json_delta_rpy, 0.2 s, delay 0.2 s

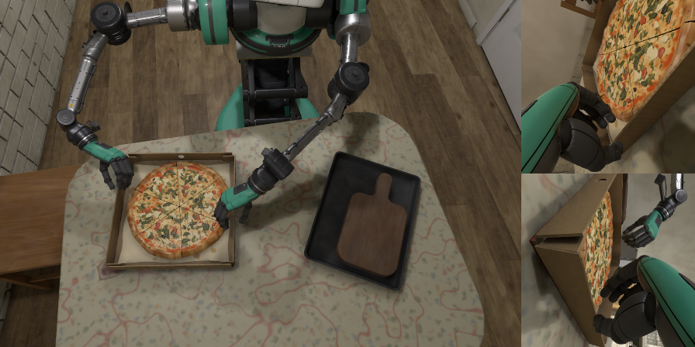R 596 -507 794, 78 4 -62, 4 99 12, 24, tips 15 26 124, 21 65 126, 4 66 125, -13 67 122, -28 70 109. L 725 -176 799, 51 -10 -85, 5 100 -8, 26, tips 15 -26 124, 21 -67 125, 4 -67 125, -13 -66 122, -28 -70 109. Camera 1021 -135 1725, -42 4 -90, 7 100 1

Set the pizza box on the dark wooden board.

{"right": {"position": {"x": 0.3, "y": 0.0, "z": -9.4}, "grip": 0.11, "thumb": {"thumb_x": 0.1, "thumb_y": 2.0, "thumb_z": 0.0}, "index": {"index_x": 0.0, "index_y": -3.6, "index_z": 0.1}, "middle": {"middle_x": 0.0, "middle_y": -3.0, "middle_z": 0.1}, "ring": {"ring_x": 0.0, "ring_y": -3.7, "ring_z": 0.1}, "little": {"little_x": -0.1, "little_y": -3.6, "little_z": 0.0}}, "left": {"position": {"x": 0.5, "y": -0.3, "z": -9.6}, "rotation": {"roll": -0.2, "pitch": -0.3, "yaw": 0.5}, "grip": 0.17, "thumb": {"thumb_x": 0.1, "thumb_y": -1.8, "thumb_z": 0.0}, "index": {"index_x": 0.0, "index_y": 2.4, "index_z": 0.0}, "middle": {"middle_x": 0.0, "middle_y": 3.1, "middle_z": 0.1}, "ring": {"ring_x": 0.0, "ring_y": 3.7, "ring_z": -0.9}, "little": {"little_x": -0.1, "little_y": 4.0, "little_z": 0.0}}}
